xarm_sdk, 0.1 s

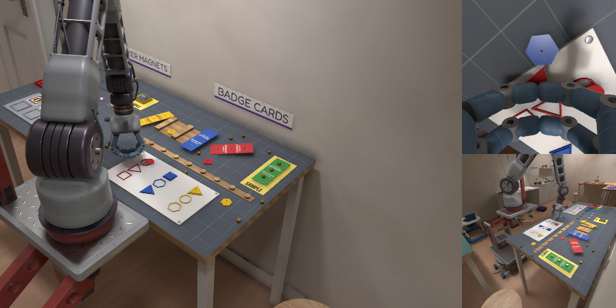R 588 202 834, -13 -16 -98, 79 -61 0, 0, tips 18 -7 130, 18 6 130, -18 6 130, -18 -6 130. Base. Camera -138 -694 1657, 67 46 -58, 59 -80 5
arm.set_servo_cartesian([587.9, 201.8, 834.4, -179.9, 11.9, 52.4])
arm.set_gripper_position(0)
arm.move_thumb(18.4, -6.7, 130.1)
arm.move_index(18.4, 5.7, 129.9)
arm.move_middle(-18.4, 6.1, 129.8)
arm.move_ring(-18.4, -5.6, 130.0)
base.move(0.0, 0.0, 0.0)

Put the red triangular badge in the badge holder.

arm.set_servo_cartesian([571.7, 167.5, 830.4, -179.9, 11.9, 45.9])
arm.move_thumb(18.4, -3.5, 127.6)
arm.move_index(18.4, 0.3, 126.4)
arm.move_middle(-18.4, -0.8, 126.1)
arm.move_ring(-18.4, 1.3, 126.2)
